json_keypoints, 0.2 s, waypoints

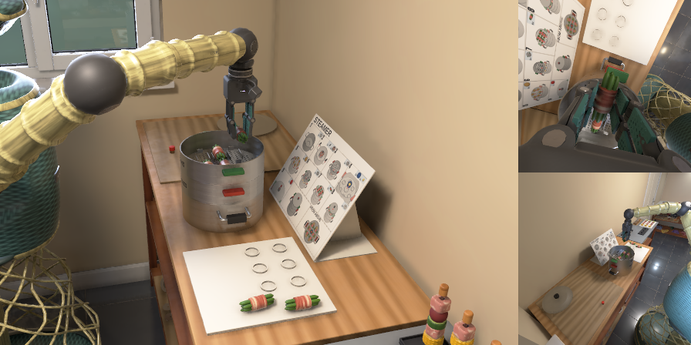R 721 -91 322, 0 0 -100, -98 -20 0, 31. Base. Camera 598 -1535 927, 11 88 -45, 99 -11 3
{"arm": {"points": [721.0, -91.3, 442.0, 746.0, -85.7, 322.0, 696.2, -96.0, 322.0]}, "base": [0.0, 0.0, 0.000]}

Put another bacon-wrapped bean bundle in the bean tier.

{"arm": {"points": [731.9, -50.1, 421.7, 755.2, -43.1, 301.7, 707.8, -55.5, 301.8]}}
